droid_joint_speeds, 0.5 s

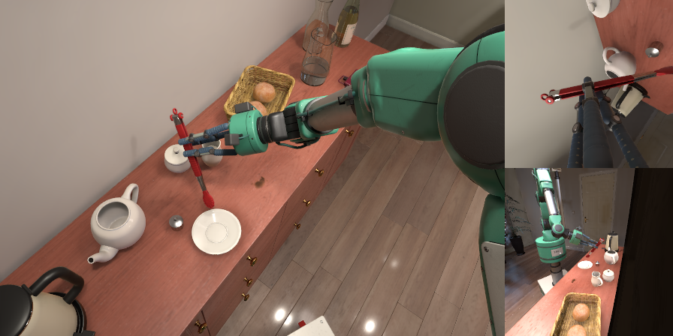R joints 14 0 49 96 88 59 -49, 721 94 257, 47 77 -43, -23 -36 -90, 22. Torso joints 159. Camera 210 218 930, 47 -30 -83, -46 -89 6

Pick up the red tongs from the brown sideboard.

[0.05, -0.13, 0.36, 0.08, 0.33, 0.42, -0.98, 0.87, 0.000]
